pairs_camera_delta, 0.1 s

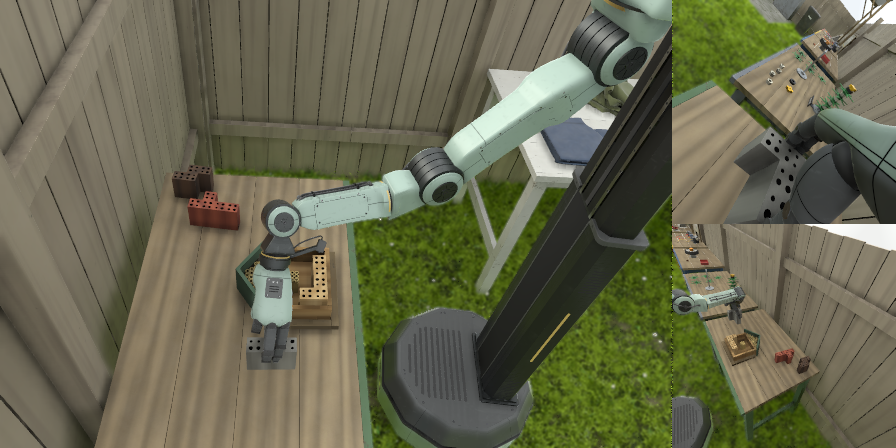R -141 234 1129, -24 66 71, 6 74 -67, 101, tips 19 -4 149, 30 117 150, 8 117 150, -14 52 68. Base. Camera 1174, 10 -67 -73

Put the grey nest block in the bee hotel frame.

position x=+1 y=-3 z=-2 rotation rx=-0.1 ry=+0.0 rz=-0.1 grip=-14 thumb thumb_x=+1 thumb_y=+37 thumb_z=+0 index index_x=-1 index_y=-17 index_z=+2 middle middle_x=+0 middle_y=-19 middle_z=-1 ring ring_x=+0 ring_y=+0 ring_z=+0
